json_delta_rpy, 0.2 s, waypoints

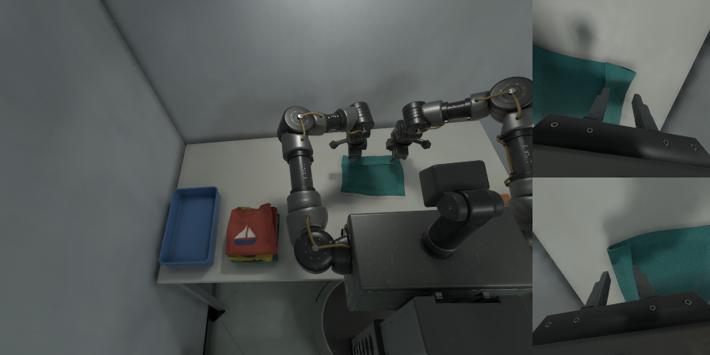R 563 -93 63, 23 0 -97, -97 10 -23, 40. L 578 66 63, 22 -4 -97, 97 -10 22, 40. Base. Camera -182 278 1074, 55 13 -83, 1 -99 -14

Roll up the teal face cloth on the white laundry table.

{"right": {"position": {"x": 7.8, "y": -0.8, "z": -0.4}, "rotation": {"roll": 0.1, "pitch": 8.4, "yaw": -0.2}}, "left": {"position": {"x": 8.2, "y": -1.4, "z": -1.2}, "rotation": {"roll": 1.7, "pitch": 8.4, "yaw": 0.1}}}
